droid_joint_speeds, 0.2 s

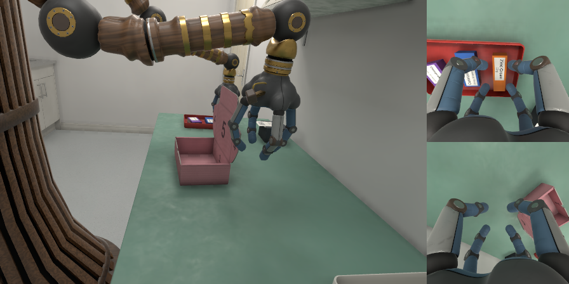R joints 20 23 -20 82 14 -105 -93, 690 -278 1043, -3 10 -99, -8 99 11, 64, tips 0 -42 179, 41 0 179, 0 41 179, -42 0 179. L joints 17 37 4 40 -2 -77 -152, 741 459 912, -1 0 -100, 68 73 -1, 67, tips 0 43 179, 43 0 179, 0 -43 179, -43 0 179. Torso joints 690. Base. Camera 483 -849 1266, 15 92 -36, 99 -12 9

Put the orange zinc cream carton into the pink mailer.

[0.00, 0.00, 0.00, 0.00, 0.00, 0.00, 0.00, 0.67, 0.000, 0.000, 0.000, 0.000, 0.000, 0.000, 0.000, 0.000, 0.000, 0.000, 0.000, 0.000, 0.02, 0.14, -0.01, -0.46, 0.00, 0.32, 0.00, 0.66, 0.000, 0.000, 0.000, 0.000, 0.000, 0.000, 0.000, 0.000, 0.000, 0.000, 0.000, 0.000, 0.000, 0.000, 0.000, 0.00]
